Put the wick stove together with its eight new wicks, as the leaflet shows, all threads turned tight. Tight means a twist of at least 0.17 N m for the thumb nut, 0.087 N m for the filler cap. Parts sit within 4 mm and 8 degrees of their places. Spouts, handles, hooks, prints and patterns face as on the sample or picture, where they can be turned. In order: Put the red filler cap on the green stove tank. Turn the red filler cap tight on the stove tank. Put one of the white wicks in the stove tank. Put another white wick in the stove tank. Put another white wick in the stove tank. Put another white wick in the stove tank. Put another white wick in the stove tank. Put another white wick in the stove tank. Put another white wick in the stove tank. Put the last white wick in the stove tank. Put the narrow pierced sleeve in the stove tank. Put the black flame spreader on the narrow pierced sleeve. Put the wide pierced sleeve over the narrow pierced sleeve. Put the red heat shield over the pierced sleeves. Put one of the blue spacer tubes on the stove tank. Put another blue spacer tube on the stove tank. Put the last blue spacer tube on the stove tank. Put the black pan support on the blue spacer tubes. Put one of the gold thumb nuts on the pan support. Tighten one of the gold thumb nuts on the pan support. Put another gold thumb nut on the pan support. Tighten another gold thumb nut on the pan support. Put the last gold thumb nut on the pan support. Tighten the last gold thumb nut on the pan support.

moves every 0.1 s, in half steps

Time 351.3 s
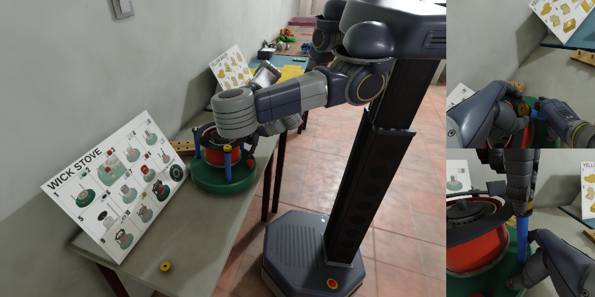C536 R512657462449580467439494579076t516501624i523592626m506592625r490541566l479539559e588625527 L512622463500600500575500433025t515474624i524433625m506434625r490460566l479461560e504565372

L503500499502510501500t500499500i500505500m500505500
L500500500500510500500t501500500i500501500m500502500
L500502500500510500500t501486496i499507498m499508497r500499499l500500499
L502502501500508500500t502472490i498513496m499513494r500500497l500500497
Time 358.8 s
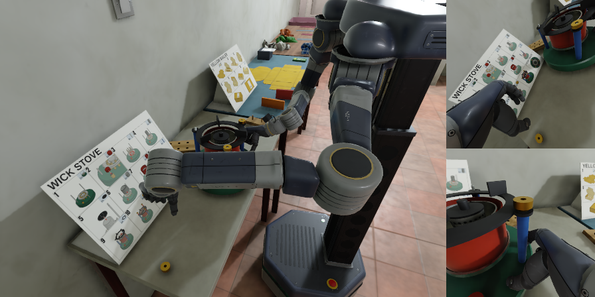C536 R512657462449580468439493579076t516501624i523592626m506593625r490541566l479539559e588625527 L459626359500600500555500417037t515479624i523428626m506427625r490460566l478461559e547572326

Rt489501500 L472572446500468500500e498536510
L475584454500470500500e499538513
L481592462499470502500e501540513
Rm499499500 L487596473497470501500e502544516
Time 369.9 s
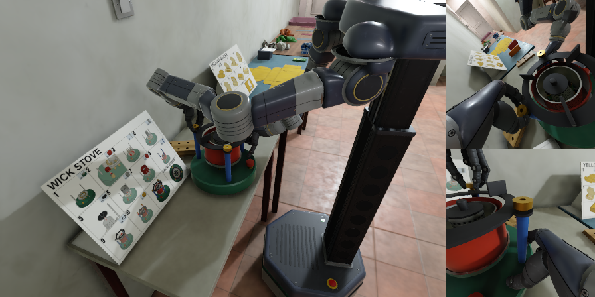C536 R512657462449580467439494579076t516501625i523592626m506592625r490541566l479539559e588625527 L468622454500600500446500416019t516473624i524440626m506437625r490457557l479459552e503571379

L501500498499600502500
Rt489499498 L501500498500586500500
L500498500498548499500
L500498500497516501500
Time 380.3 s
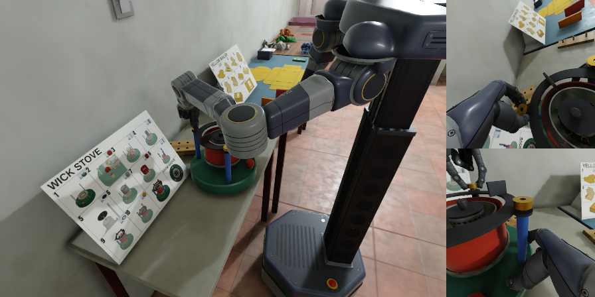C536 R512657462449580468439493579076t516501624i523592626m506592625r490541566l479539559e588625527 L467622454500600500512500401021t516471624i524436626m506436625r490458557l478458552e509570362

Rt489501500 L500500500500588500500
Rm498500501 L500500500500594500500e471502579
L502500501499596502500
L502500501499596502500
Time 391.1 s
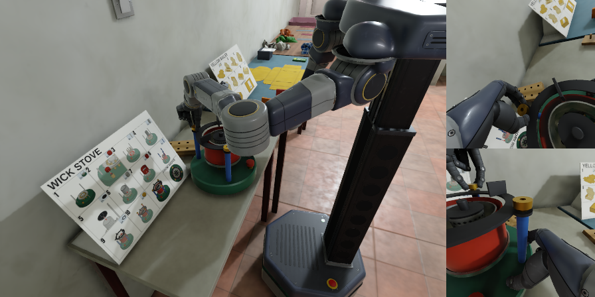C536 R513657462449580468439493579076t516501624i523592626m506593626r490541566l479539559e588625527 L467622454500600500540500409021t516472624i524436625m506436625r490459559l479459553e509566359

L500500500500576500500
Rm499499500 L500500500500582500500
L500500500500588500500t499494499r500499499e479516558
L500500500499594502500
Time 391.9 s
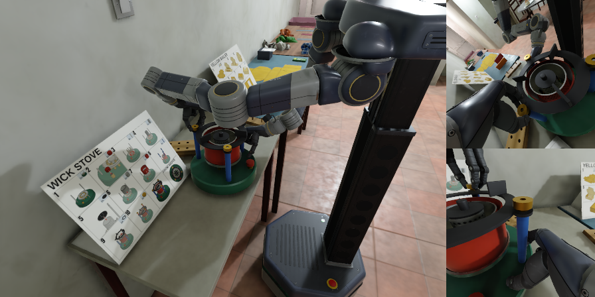C536 R512657462449580468439494579076t516501624i523592626m506593625r490541566l479539559e588625527 L467622454500600501418501443021t515472625i524437625m506436625r490458557l479459552e501568390

Rt489502500 L499500502499568502500
L502500501497528501500
Lt498493498m500503499
hold
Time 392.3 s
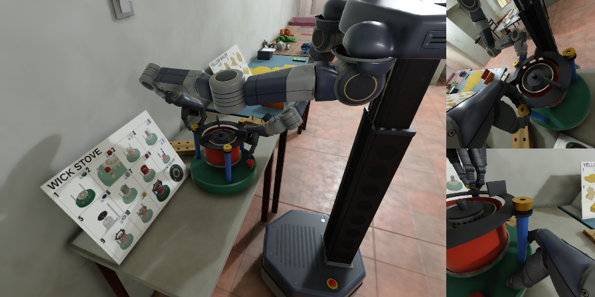C536 R512657462449580467439494579076t516502625i523592626m506593625r490541566l479539559e588625527 L467622454501600500408501462021t516473625i524437625m506437625r490458557l479459552e501566403

Lt498493498m500502499
L502500501499496502500t499497500i500501500m500501500
L502500501500490500500t501500500i500499500m500499500
L500500500500486500500t501502500i500498500m500498500
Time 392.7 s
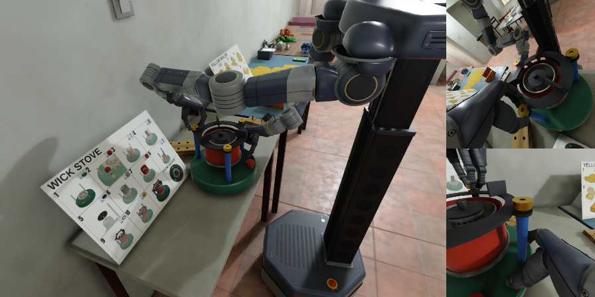C536 R512657462449580467439494579076t516502625i523592626m506593625r490541566l479539559e588625527 L468622454500600500410500457023t516474625i524436625m506436626r490458557l479459552e501566401

L500500500500484500500t500503500i500496500m500497500
L501500498499462502500t500504500i500496500m500496500
Rt489501498 L501502498499428502500t500503500i500497500m500495500r500500501l500500501e503516400
Rm498499500 L501500496500406500500t500501500i500497500r500502503l500502503
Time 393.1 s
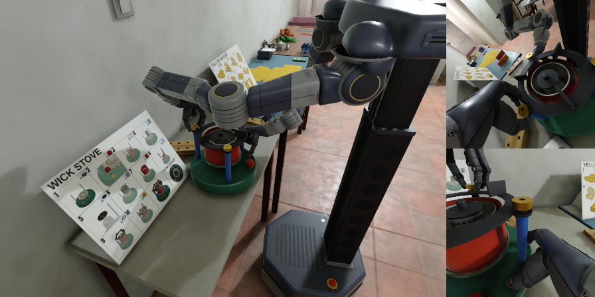C536 R512657462449580467439494579076t516501624i523592626m506592625r490541566l479539559e588625527 L467622454500600499434499425031t516478625i524432625m506431625r490458558l478459553e501568388

L501498496500402500500t499499500r500503504e523514387
L500498500502402501500r500502504l500501502
L502500501502402501500l500500502e530498413
L502500501502410501500r500500502
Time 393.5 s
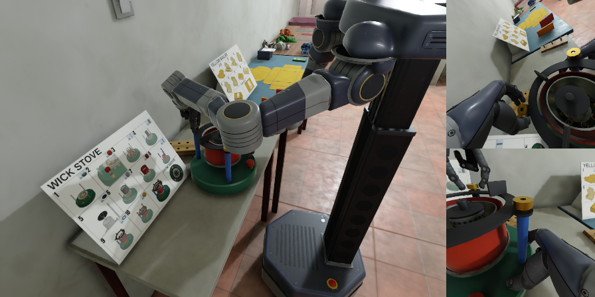C536 R512657462449580468439493579076t516501624i523592626m506593625r490541566l479539559e588625527 L467622454500600499494499400032t515477625i524430625m506430625r490461562l478460556e507570366

Rm499498501 L502498501502420501500r500500502l500500502e516464455
Rt489502500 L502498501500426500500r500500502
L502500501501430498500l501500502
L501500503503432499500r500499501e497488501
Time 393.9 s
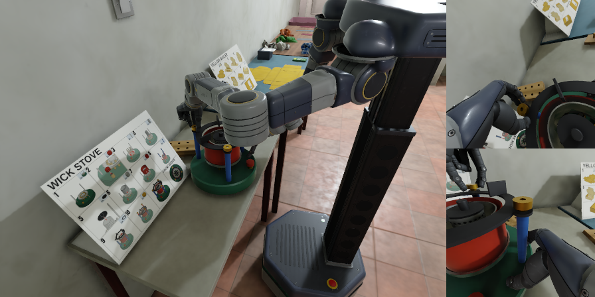C536 R512657462449580468439493579076t516501625i523592626m506593625r490541566l479539559e588624527 L468622454500600500555500416032t515477625i524430625m506430625r490461565l479461558e509561359

Re501508496 L501500503500430500500r500499501e498538510
L500500500500420500500r500499501l500500501e495558524
L496498499500416500500
L499498502500446500500
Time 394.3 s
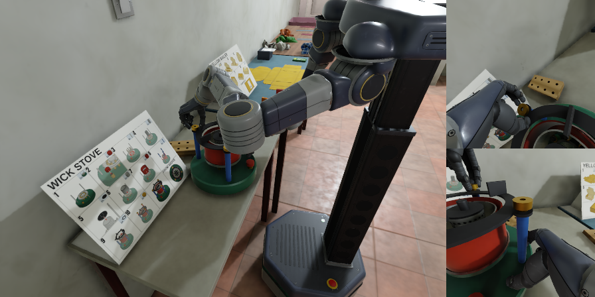C536 R512657462449580468439493579076t516501625i523592626m506592625r490541566l479539559e588625527 L468622454500600500589500454032t515477625i524430625m506430625r490460566l479461559e507569364

L499500502499480502500
hold
Rm499499500
L501500498t500495500i500503501m500505500
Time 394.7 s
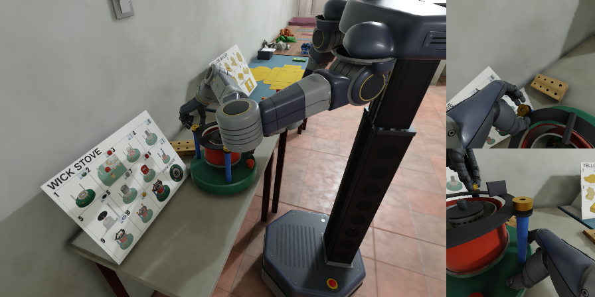C536 R512657462449580468439494579076t516501625i523592626m506592625r490541566l479539559e588625527 L467622454499600500593501462031t515477625i524430625m506430625r490460566l479461559e506569366

L501500498500504500500t500494500
Rt489501499 L500500500500508500500t500494500i500505500m500505500
L502500501500510500500t500498499i500502499m500501499
L500498500500510500500t500494498i499503499m500502499r500500499l500500499
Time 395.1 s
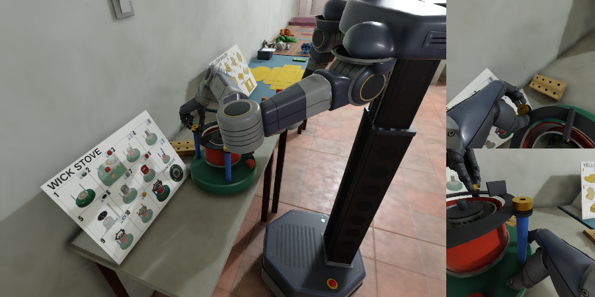C536 R512657462449580467439494579076t516501625i523592626m506592625r490541566l479539559e588625527 L468622454499600500590501457023t515473625i524435625m506435625r490460566l479461559e507569365

L500500500500510500500t500492498i499502499r500500497l500500497
L500498500500514500500i500503499m500503499l501500497
L500498500500538500500r500500497e507488481
L500500500500564500500r500500497l501499498e511482472
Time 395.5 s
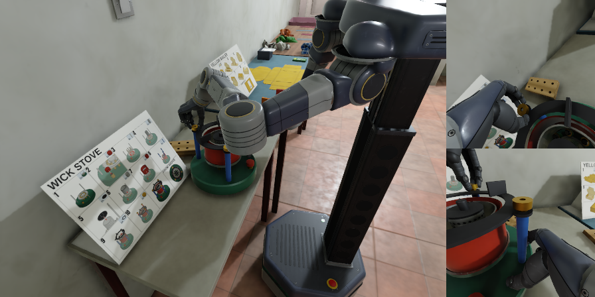C536 R512657462449580467439494579076t516501625i523592626m506592625r490541566l479539559e588625527 L468622454500600500582500443021t515472624i524436625m506435625r490460563l479460556e508568362

L500500500500574500500l500500498
L500498500500574500500r500500497l500500498
L500498500501572498500i499502500l500500498
L499500502500576500500
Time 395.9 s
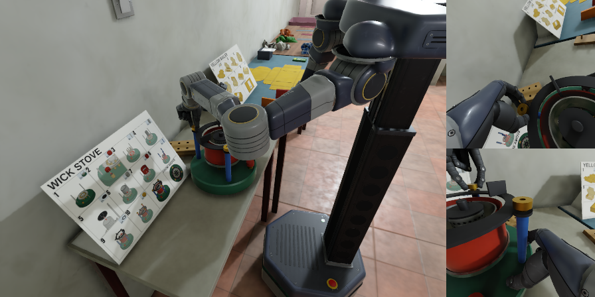C536 R512657462449580467439494579076t516501625i523592626m506592625r490541566l479539559e588625527 L467622454500600499539499408021t516472624i524435625m506435625r491460560l479460554e509569360

L501500503500580500500r499499498l500499499
L502500501500584500500
L501500503500592500500e472502571
L501500503501598498500r500498499l500500499
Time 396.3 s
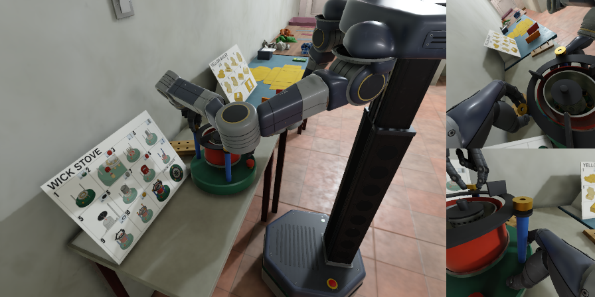C536 R512657462449580467439494579076t516501625i523592626m506592625r490541566l479539559e588625527 L467622454499600500467500406021t516472624i523435625m506435625r490459558l478459553e506573370

L501500503501598498500
L504500501498598499500e475466617
L504500501497600501500
L503498503498580499500
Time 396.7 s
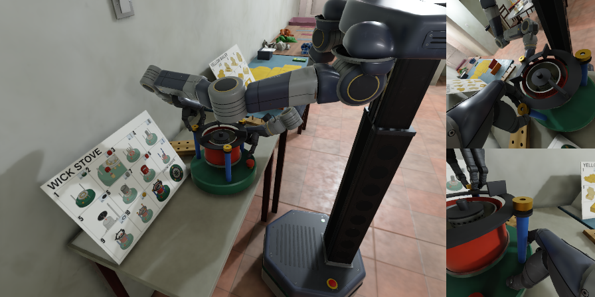C536 R512657462449580467439494579076t516501625i523592626m506592625r490541566l479539559e588625527 L467622454500600501412500452021t516471624i523435625m506435625r490457557l478459552e501568395

L504498501498540499500
Rt489501499 Lt498494498i500504499
hold
L504498500498502499500t497494499m500502500
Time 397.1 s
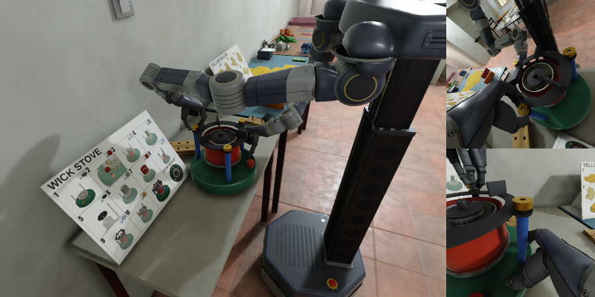C536 R512657462449580467439494579076t516501624i523592626m506592625r490541566l479539559e588625527 L467622454500600500408500461021t516472624i524435625m506436625r490457557l478459552e501566403

Lt498495499i500503499m500501500r500501501l501500501
Rm500499501
L502498501500498500500t499497499i500501500r500500501l500500501
L502498501500492500500t500499500i499500500m500500499r500499499l500500499
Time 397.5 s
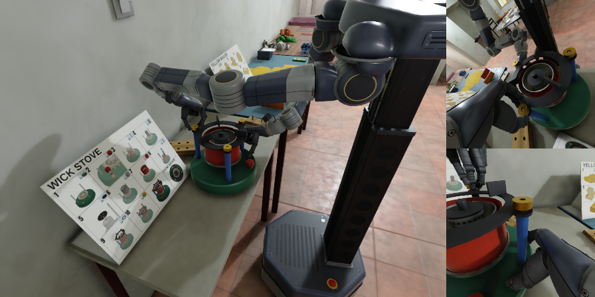C536 R512657462449580468439494579076t516501624i523592626m507592626r490541566l479539559e588625527 L467622454500600500408500460022t515473625i524435625m506436625r490458558l478459553e501566403

Rt490502499m499499501 L502500501500488500500t500501500i500499500m500499500
L503500499500486500500t500502500i500497500m500497500l500500499
L503500499500470500500t500503499i500496500m500496500e499504454
L501500498500436500500t500503500m500496500
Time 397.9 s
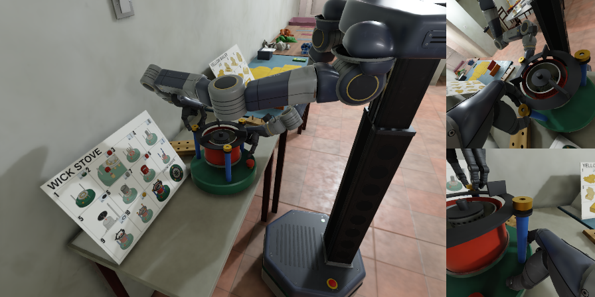C536 R512657462449580468439493579076t516501624i523592626m507592626r490541566l479539559e588625527 L467622455500600499419499442029t515476624i524432625m506432625r490457557l478459552e501567396

Rm498500500 L501500498500412500500t500502500i500498500e511522386
Rt489502499 L501498498502402501500t500501500r500501502l501501503
L501500498502400501500i500499500m500499500r500500504l500501503e530516391
L500498500502402501500r500502506
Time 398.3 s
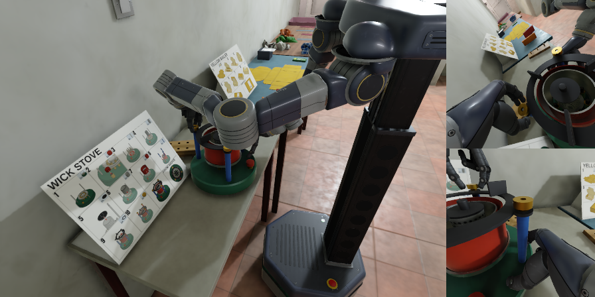C536 R512657462449580468439493579076t516501624i523592626m506593625r490541566l479539559e588625527 L467622454500600499479499402032t515477624i524430625m506430625r490458560l478460554e505571372

L502500501500408500500r500500504l501501505e526486429
L502500501502418501500r500500502
Rm498499500 L502500501502424501500r500500502
L502500501501428498500
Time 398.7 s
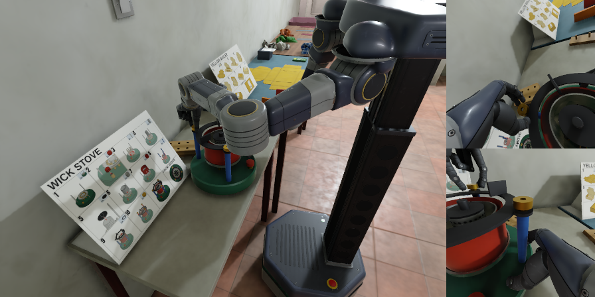C536 R512657462449580468439493579076t516501624i523592626m506593625r490541566l479539559e588625527 L467622454500600500540500408032t515477624i524430625m506430625r490459564l479461559e509566360

Rt489501500 L502498501501430498500l500500501e501496496
Rm498498500 L501500503500428500500r500501501e501540509
L501500503500418500500e500574528
L500498500500408500500r500501501e491562550
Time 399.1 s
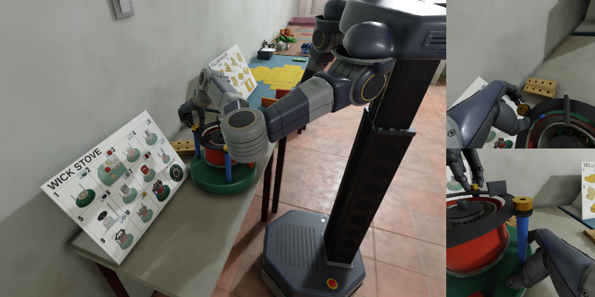C536 R512657462449580467439494579076t516501625i523592626m506592625r490541566l479539559e588625527 L468622454501600500584500446032t515477624i524430625m506430625r490460565l479461559e509573362

L498498499500402500500
L497500501500404500500
L500500500497438501500
Rt489501499m499499501 L503500499497478501500
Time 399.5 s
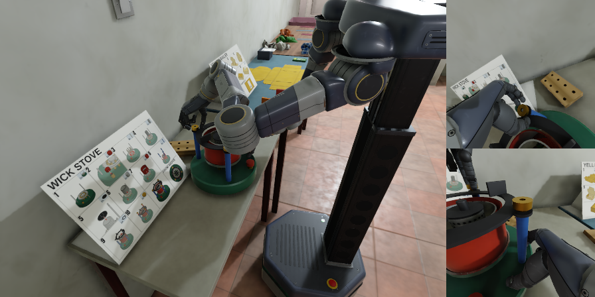C536 R512657462449580467439494579076t516501625i523592626m506592625r490541566l479539559e588625527 L467622455499600501600501499032t515477624i524430625m506430625r490460566l479461560e505578375

hold
L501502498
Lt500497500i500503500m500503500
L500502500499502497500t500489500i500510500m500510500
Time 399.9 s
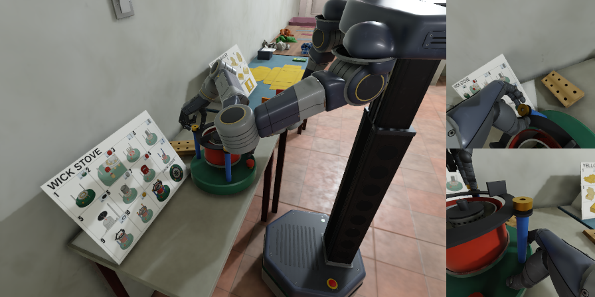C536 R512657462449580468439493579076t516501625i523592626m506592625r490541566l479539559e588625527 L467622454500600500600500499028t515475624i524432625m506432625r490460566l479461560e505578376

Rm499499500 L501500498499506497500t500492498i499503499m500503499
L501498498500508500500t500499500i500501500m500500501
L501500498500510500500t500492498i499504499m500505498
L501500498500510500500t501479494i499512497m499512496r500500498l500499498
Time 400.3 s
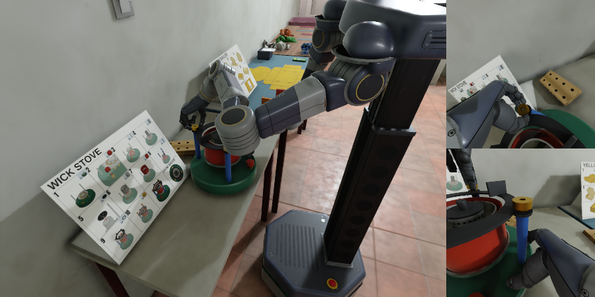C536 R512657462449580467439494579076t516501625i523592626m506592625r490541566l479539559e588625527 L467622454500600500600500492020t516471624i524436625m506435625r490460566l479461559e506578374

L501498498500508500500t503467486i498518494m499517493r500500497l501500497e501494492
L501498498500508500500t503465485i497518494m499517493r500500497l501500497e501494492
L501498498500512500500r500500497l501500497e503496486
L501500498500534500500r500500497
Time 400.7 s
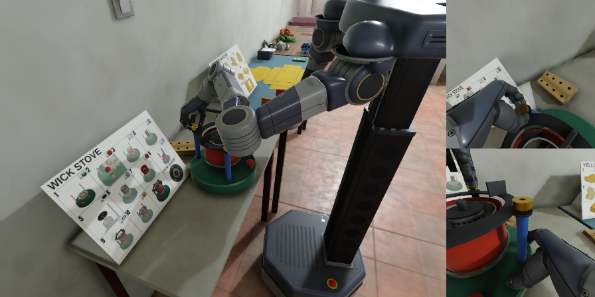C536 R512657462449580467439494579076t516501625i523592626m506592625r490541566l479539559e588625527 L468622454500600500598500482017t517469624i523437625m505437625r490460562l479461556e506577372

L501500498500560500500r500500497l500500498
Rm499500501 L501500498500572500500t501468486i498516494m500515493r500500497l500500498e519494447
L499500497502574501500t501470487l500499498
Rt489501499 L499500497500576500500t500471488m500514494r500499498l500499498
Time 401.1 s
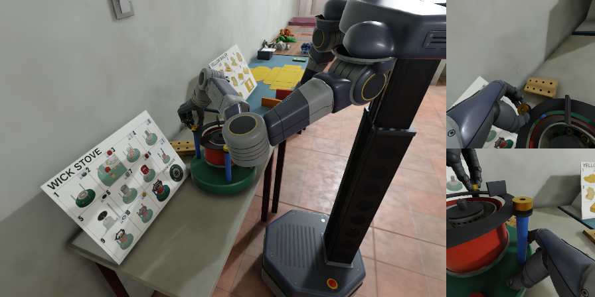C536 R512657462449580468439493579076t516501625i523592626m506592625r490541566l479539559e588625527 L468622454500600500575500434017t518469624i523437625m505437625r491460559l479460553e510576362

Rt489501498 L498500499500572500500i498515494m500513494
L498500499502546501500t498472488r499499499l500499499e504496491
Rm499500500
Lt496471488r499499499l500499499
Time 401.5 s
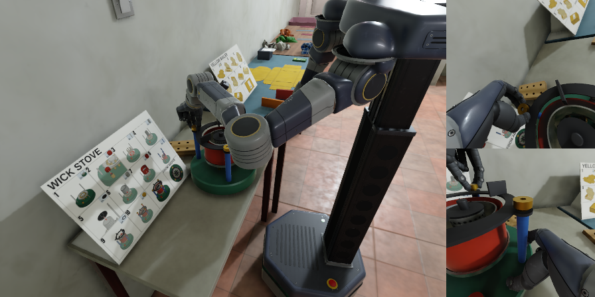C536 R513657462449580468440493579076t516501624i523592626m506593625r490541566l479539559e588625527 L467622454500600500555500416017t519469624i523436625m505437625r490459557l479459552e511576360

L499500502500502500500
Lt496470487i499517494m500513494r500499499l500499499
Rt489502500
L499500502500504500500
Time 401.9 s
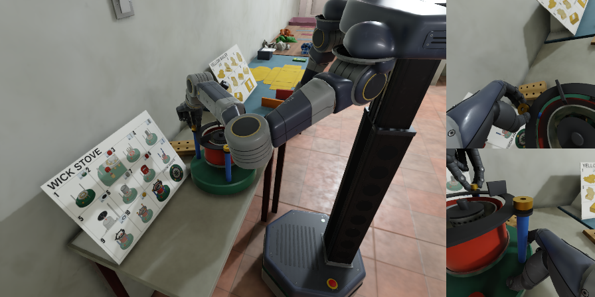C536 R513657462449580468439493579076t516501624i523592626m506593625r490541566l479539559e588625527 L467622454500600500554500416017t519469624i524437625m505437625r490458556l478458551e511576360

Rm499499501 L499500502500530500500t495470487r500499499e497494503
L499500502500562500500
L499500502500580500500t494471488i497515495
Rm499499500 L499500502500588500500
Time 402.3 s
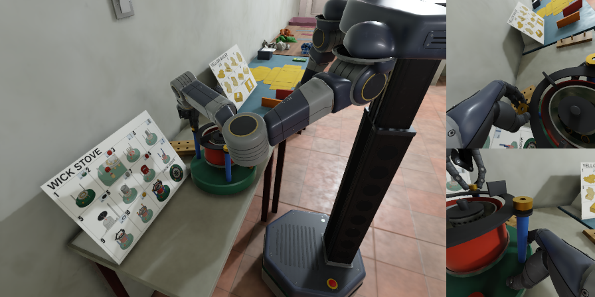C536 R513657462449580468439493579076t516502624i523592626m506593625r490541566l479539559e588625527 L467622454500600499510499401017t520469624i524436625m505438625r490457556l478458551e510576363

L501500503502578501500t493471488m501512495e481504548
L501500503502544501500
L503500503500516500500t489472488m501509496
L504500501
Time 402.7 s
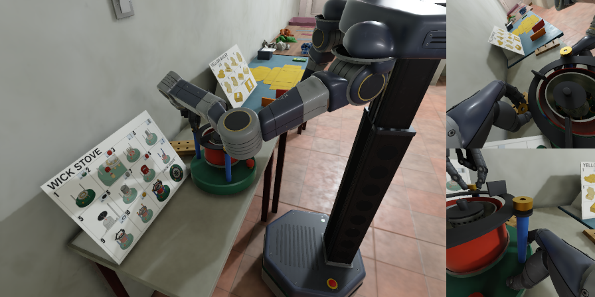C536 R512657462449580467439494579076t516501624i523592626m506593625r490541566l479539559e588625527 L467622454500600500483500402017t522469624i523436625m506439624r490457556l478458551e507577369

Lt486472488
Rm500499501 Lt495484495i499510497m500505498
Lt498497500i500502500m500501500
Lt500501500i500499500m500499500
Lt499502500i500497500m500497500
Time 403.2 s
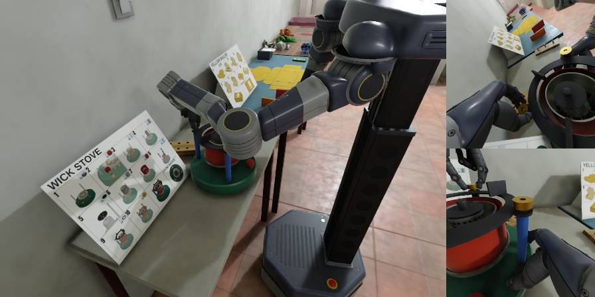C536 R512657462449580467439494579076t516501624i523592626m507592625r490541566l479539559e588625527 L467622454500600500482500402019t524471625i523436626m506439625r490457556l478458551e507577369

Rm499499500 Lt499503500i500496500m500496500
Lt498506500i500494500m500493500r500501502l500501501
Lt494508500i500495500m500492500r500503503
Rm498498500 Lt494505500r500502506l501502505
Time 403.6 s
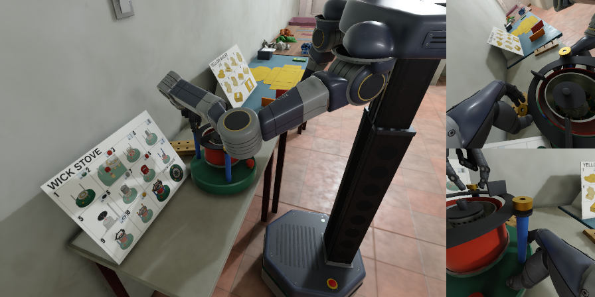C536 R512657462449580467439494579076t516501624i523592626m507593625r490541566l479539559e588625527 L467622454500600500482500402032t521477625i523429626m506431625r490459557l478459551e507577370

Lt495502500r500501504l501501503
Lt497500500r500500503l501501506
Lr500499504
Ll500501504
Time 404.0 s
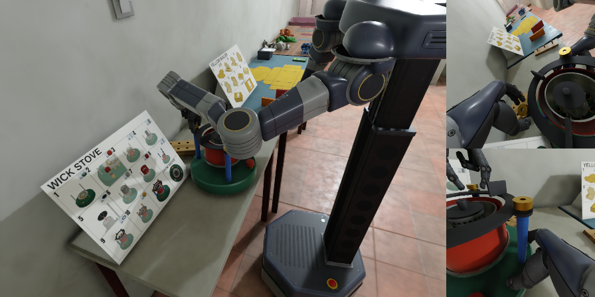C536 R512657462449580467439494579076t516501624i523592626m507592625r490541566l479539559e588625527 L467622454500600500482500402036t516479625i523428626m506428625r490460563l479460558e507577370

L500492500r500500502
L500478500r500500502
L502468501
L502466501r500500501
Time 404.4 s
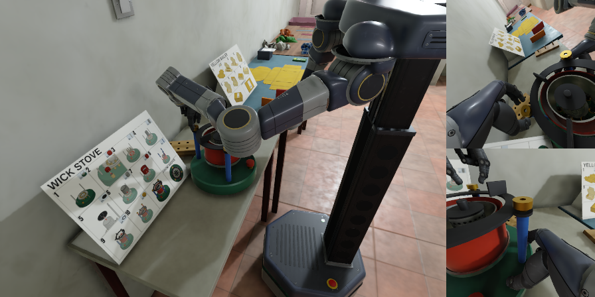C536 R512657462449580467439494579076t516501624i523592626m507592625r490541566l479539559e588625527 L467618454500600500482500402036t516479625i523428626m506428625r490460566l478461560e506575370

Rt488502499 L500472500
hold
L502498501
hold
hold
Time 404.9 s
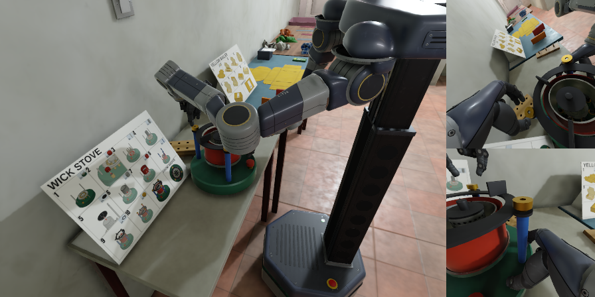C536 R512657462449580467439494579076t516501624i523592626m506592625r490541566l479539559e588625527 L467614454500600500482500402036t516479625i523428626m506428625r490460566l478461560e506574370

hold
R507498505 L491480490500492500500t499502500i500497500m501497501e498484493
R509482514 L480462479500484500500t499510500i500489500m501489501e500474485
R515474543m499500500 L474464473500478500500t500518500i500481500m500481500e504478480
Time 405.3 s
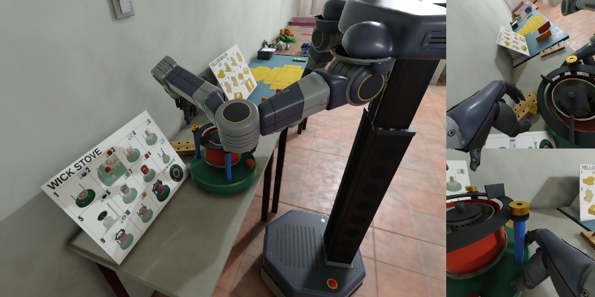C536 R514654464450581468439493579073t505503623i523592626m505591625r490541566l479539559e587625528 L464610451500600500490500401049t515485625i523421626m507421626r490460566l478461560e506571368

R519472572t503499501m501501500 L471474469500472500500t500517500i500484500m500484500
R508474589t509498501 L466478465500466500500
R491478593t509499501m501501500 L461480463500464500500
R477482592 L455482456499464502500
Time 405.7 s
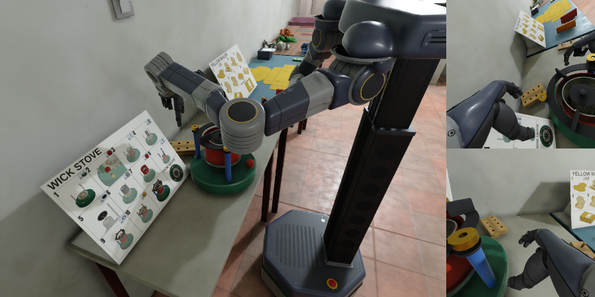C536 R513649484450580469439492579075t513501625i523592626m506592625r490541566l479539559e588612547 L455605443500600500516500401076t515499625i523408626m506408626r490460566l478461560e508568362

R467484590 L450484452499464502500
R464484587t501500500 L452486453500462500500e507480481
R466486581 L457488455500462500500
R475492552 L463490462500464500500
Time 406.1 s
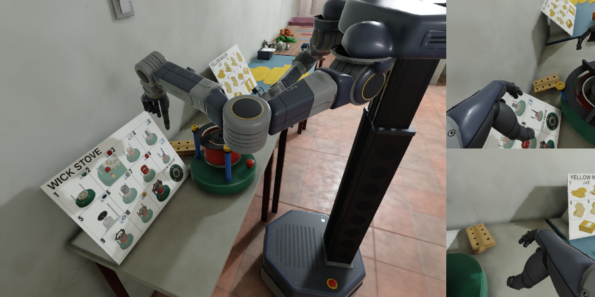C536 R506646503450581469439492579075t515501625i523592626m506592625r490541566l479539559e594599559 L444602433500600500544500410076t515499625i523408626m506408626r490460566l478461560e510564358

R486500520 L466494465500466500500
R494502504 L468498468499476502500
L473502470499488502500
L485502483
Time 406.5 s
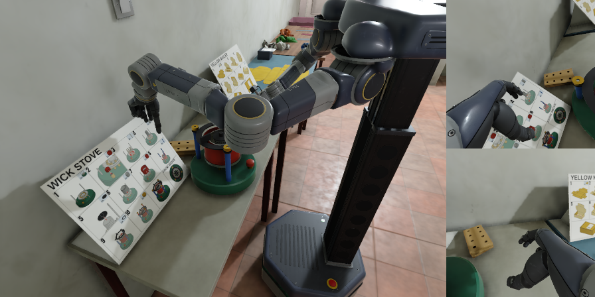C536 R504646504450581469439492579075t515501625i523592626m506592625r490541566l479539559e594598560 L438602427500600500557500418076t515499625i523408626m506408626r490460566l478461560e510563356

L498500495
hold
hold
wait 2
L504498501
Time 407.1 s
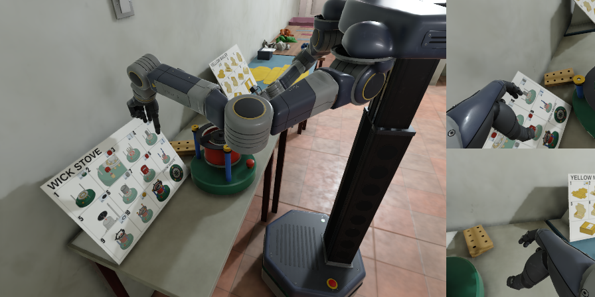C536 R504646504449581469439492579075t515501625i523592626m506592625r490541566l479539559e594598560 L437602427500600500557500418076t515499625i523408626m506408626r490460566l478461560e510563357

R503500499
hold
hold
hold
